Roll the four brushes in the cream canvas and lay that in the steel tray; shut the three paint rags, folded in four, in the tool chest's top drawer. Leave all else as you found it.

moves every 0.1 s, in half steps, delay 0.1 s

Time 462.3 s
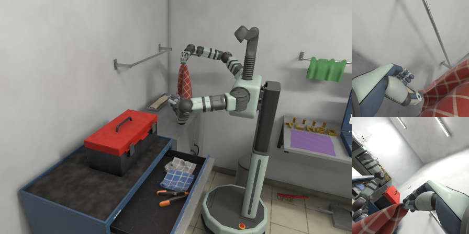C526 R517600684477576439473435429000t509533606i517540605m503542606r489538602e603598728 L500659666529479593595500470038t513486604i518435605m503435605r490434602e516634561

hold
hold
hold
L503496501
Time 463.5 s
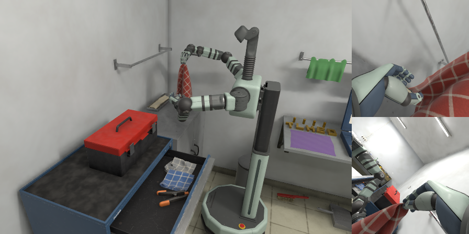C526 R517600684477576439473435429000t509533606i517540605m503542606r489538602e603598728 L502657674529479593595500470038t513486604i518435605m503435605r490434602e516634567

L505494509
L503496503
hold
hold
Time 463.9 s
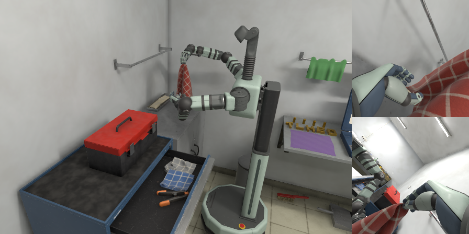C526 R517600684477576439473435429000t509533606i517540605m503542606r489538602e603598728 L503656676529479593595500470038t513486604i518435605m503435605r490434602e517634569

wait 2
Lt500497500i500503500m500504500r500503500
Lt500496500i500505500m500505500r500505500
Lt500496500m500505500r500505500
Lt500496500i500505500m500505500r500505500
Li500505500m500505500r500505500
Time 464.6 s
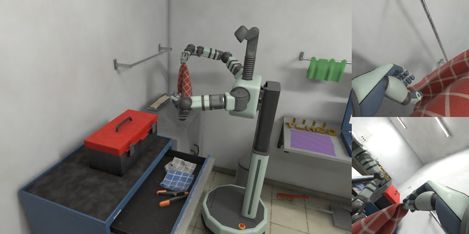C526 R517600684477576439473435429000t509533606i517540605m503542606r489538602e603598728 L503656676529479593595500470031t513483604i518440605m503439605r490439602e517634569

Lt500497500i500505500m500505500r500505500
Lt500497500i500505500m500505500r500505500
Lt500497500i500505500m500505500r500505500
Lt500496500i500505500m500505500r500505500
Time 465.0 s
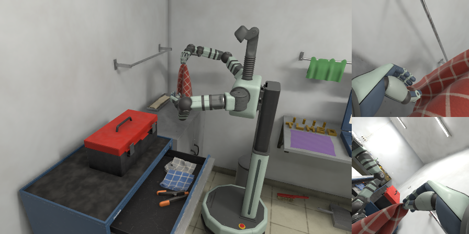C526 R517600684477576439473435429000t509533606i517540605m503542606r489538602e603598728 L503656676529479593595500470021t513480604i518445605m503445605r490445602e517634569

Lt500496500i500505500m500505500r500505500
Lt500496500i500505500m500506500r500505500
Lt500496500i500505500m500506500r500505500
Lt500496500i500505500m500506500r500505500
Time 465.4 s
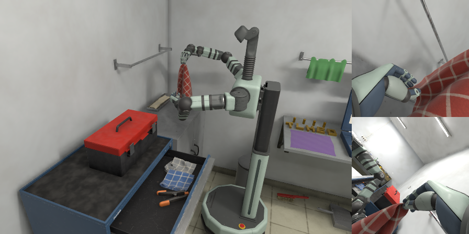C526 R517600684477576439473435429000t509533606i517540605m503542606r489538602e603598728 L503656676529479593595500470009t513475604i518452605m503453606r490452602e517634569

Lt500496500i500505500r500505500
Lt500496500i500506499m500505499r500505500
Lt500496500i500506498m500505499r500505500
Lt500496500r500505500
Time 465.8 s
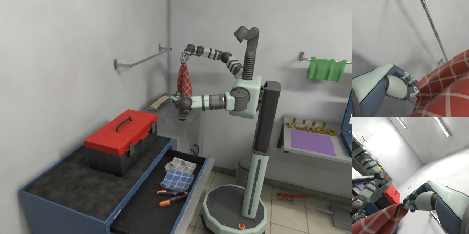C526 R517600684477576439473435429000t509533606i517540605m503542606r489538602e603598728 L503656676529479593595500470001t513471604i518457606m503458605r489457602e517634569

Lt500495500m500503500
Lt500493500
Lt500492499
Lt500493498i499501500
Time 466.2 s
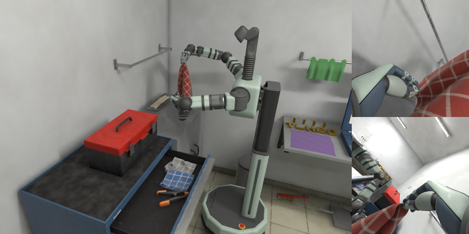C526 R517600684477576439473435429000t509533606i517540605m503542606r489538602e603598728 L503656676529479593595500470000t512470606i518459605m503461606r489462602e517634569

Lt501488496i499505499m501504498
Lt502483494i499509497m501506497
Lt502482493i499510496
hold
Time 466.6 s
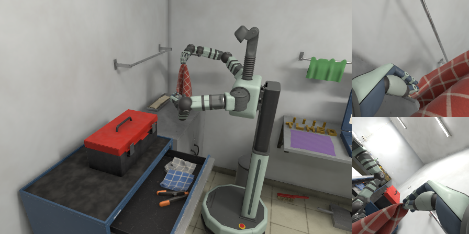C526 R517600684477576439473435429000t509533606i517540605m503542606r489538602e603598728 L503656676529479593595500470000t512468605i518458605m503461606r489462602e517634569

hold
hold
hold
hold
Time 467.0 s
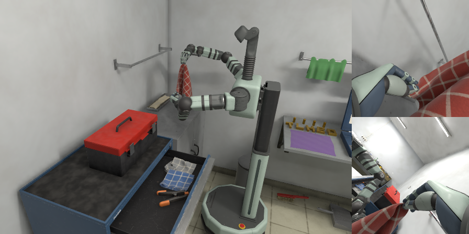C526 R517600684477576439473435429000t509533606i517540605m503542606r489538602e603598728 L503656676529479593595500470000t513467605i518458605m503461606r489462602e517634569

hold
hold
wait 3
R499500498502500499500 L497496493494500502500
R496502500 L490494485491500504500
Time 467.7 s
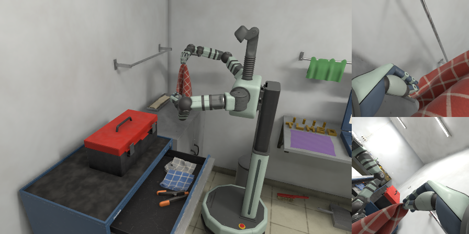C526 R517600684477576439473435429000t509533606i517540605m503542606r489538602e603598728 L503656676529479593595500470000t513467605i518458605m503461606r489462602e517634569

R494504500502502499500 L482488477485500506500
R490506502502504499500 L480486471479502508500
R491506504 L480484469478502509500
R491508504502504499500 L478486470478502509500
